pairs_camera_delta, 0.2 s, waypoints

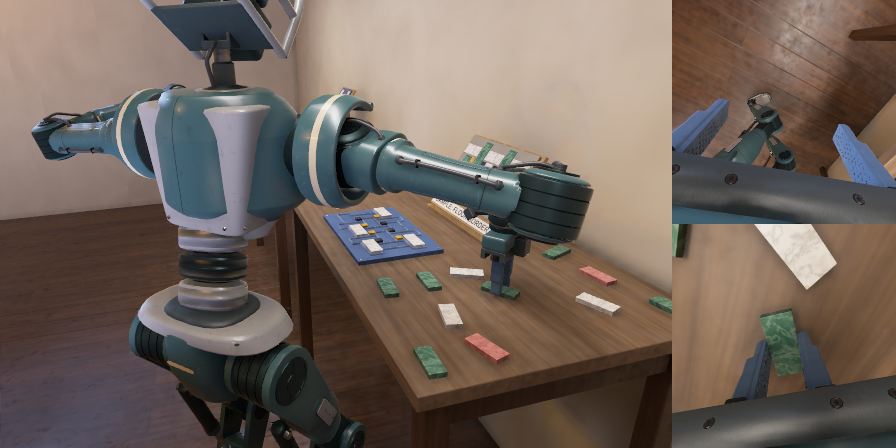R 330 122 956, 3 93 35, 66 -29 70, 29. L -411 -140 1319, 2 93 36, 86 -20 46, 110. Base. Camera 485, -3 -93 -36

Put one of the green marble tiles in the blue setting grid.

R: position x=-5 y=-15 z=-1 rotation rx=+0.0 ry=-1.6 rz=-0.6 grip=-28 | L: position x=+0 y=+0 z=+0 | base forward=+0 left=+0 turn_left=+0.0
